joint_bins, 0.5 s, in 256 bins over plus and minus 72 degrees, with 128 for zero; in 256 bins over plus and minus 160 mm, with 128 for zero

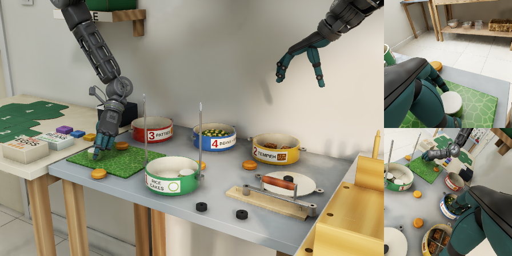R joints -5 76 -32 122 93 -48 -69, 299 -259 1041, 0 0 -100, -1 100 0, 96, tips 15 -12 123, 21 106 124, 4 106 125, -13 107 122. L joints 33 49 -112 83 -85 49 80, 69 309 789, -29 28 -91, 71 71 0, 32, tips 15 -14 124, 15 -80 125, 6 -43 74, -10 -40 66. Torso joints 606. Base. Camera -814 -603 1294, 80 50 -33, 53 -85 0

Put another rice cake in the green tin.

128 128 128 128 128 128 128 255 128 128 128 128 128 128 128 128 128 128 128 128 128 128 128 128 128 128 128 23 129 124 128 128 133 128 128 128 127 128 128 128 128 128 128 128
